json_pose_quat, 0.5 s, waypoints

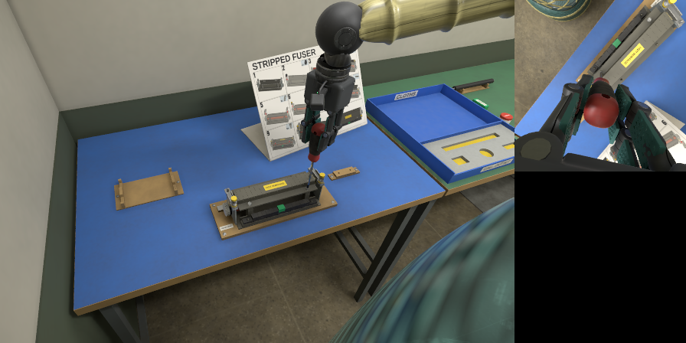R 522 -372 240, 0 0 -100, 99 13 0, 31. Base. Camera 174 101 671, 55 -47 -69, -63 -78 3
{"arm": {"position": [0.522, -0.372, 0.240], "rotation": [0.001, 0.661, 0.751, 0.000], "gripper": 0.031}, "base": [0.000, 0.000, 0.000]}

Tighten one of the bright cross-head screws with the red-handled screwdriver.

{"arm": {"position": [0.523, -0.375, 0.240], "rotation": [0.002, 0.211, 0.977, -0.001], "gripper": 0.022}}
